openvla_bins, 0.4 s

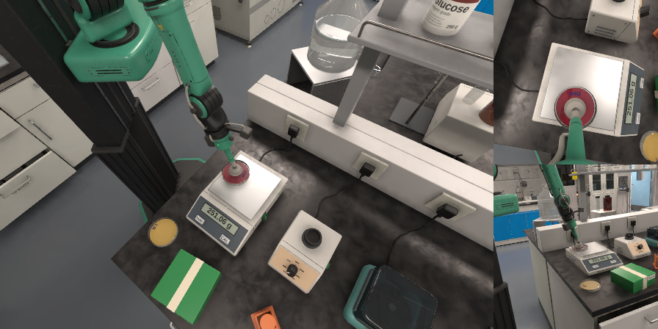R -30 27 762, 25 66 71, -35 74 -57, 40. Camera 742, -2 -53 -85

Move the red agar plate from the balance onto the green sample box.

128 128 128 128 128 130 0
